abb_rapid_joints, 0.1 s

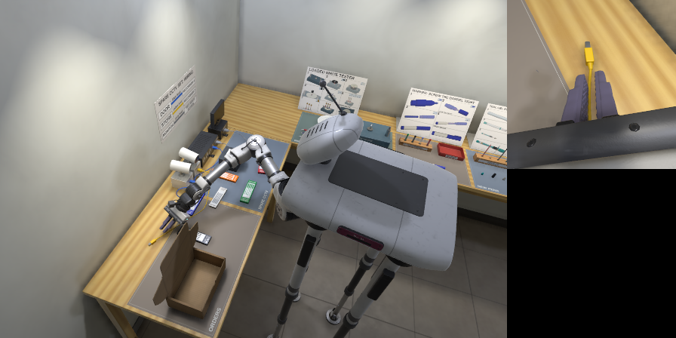R joints 45 98 -108 114 -92 18 -16, 746 233 50, 31 73 -61, 95 -19 25, 11. Torso joints 589. Base. Camera 65 825 1276, 29 -66 -70, -89 -45 6
MoveAbsJ [45.0,97.9,-108.0,114.2,-92.5,18.3,-15.5], vmax, fine, tool0;
g_MoveTo 10.8;
Set_torso [588.7];
Set_base [0.0,0.0,0.0];

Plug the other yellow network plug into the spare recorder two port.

MoveAbsJ [43.7,97.8,-108.2,113.6,-94.2,18.2,-13.4], vmax, fine, tool0;
Set_base [-0.2,0.0,0.0];
